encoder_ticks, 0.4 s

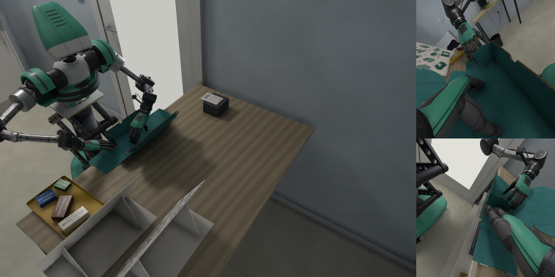R joints 79 78 -75 111 113 -62 -57, 444 -244 834, 0 -2 -100, 14 99 -2, 28, tips 55 104 74, 27 143 97, 5 150 104, -18 145 97, -40 123 85. L joints 59 20 -42 90 74 -86 -43, 514 -1 835, 0 -2 -100, 1 100 -2, 96, tips 16 9 123, 21 -106 124, 4 -107 125, -12 -107 122, -28 -104 102. Torso joints 179. Base. Camera 1517 -764 1931, -42 59 -69, 82 57 -1
2948,2933,1196,3314,3329,1338,1396,28,55,104,74,27,143,97,5,150,104,-18,145,97,-40,123,85,2725,2279,1570,3075,2888,1074,1560,96,16,9,123,21,-106,124,4,-107,125,-12,-107,122,-28,-104,102,179,0,0,2048

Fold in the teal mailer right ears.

3021,2790,1197,3284,3205,1200,1516,28,55,104,74,26,142,97,4,153,102,-18,144,98,-40,123,85,2728,2274,1559,3065,2878,1070,1564,96,16,7,123,22,-107,124,3,-107,127,-12,-107,122,-28,-104,102,179,0,0,2048
